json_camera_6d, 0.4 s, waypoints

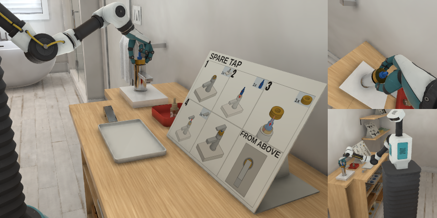R -101 -207 1357, -1 94 35, 89 -15 43, 42, tips 14 18 124, 24 75 125, 6 74 125, -10 41 57, -21 41 52. Base. Camera 1286, 0 -94 -34
{"arm": {"position": [-0.101, -0.207, 1.357], "rotation": [-0.452, -0.317, 0.834, 0.892, -0.148, 0.428], "gripper": 0.042, "thumb": [0.014, 0.018, 0.124], "index": [0.024, 0.075, 0.125], "middle": [0.006, 0.074, 0.125], "ring": [-0.010, 0.041, 0.057], "little": [-0.021, 0.041, 0.052]}, "base": [0.000, 0.000, 0.000]}

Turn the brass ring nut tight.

{"arm": {"position": [-0.102, -0.208, 1.359], "rotation": [0.476, -0.304, 0.825, 0.879, 0.168, -0.446], "gripper": 0.027, "thumb": [0.016, 0.026, 0.124], "index": [0.024, 0.071, 0.124], "middle": [0.006, 0.071, 0.124], "ring": [-0.010, 0.041, 0.057], "little": [-0.022, 0.042, 0.051]}, "base": [0.000, 0.000, 0.000]}
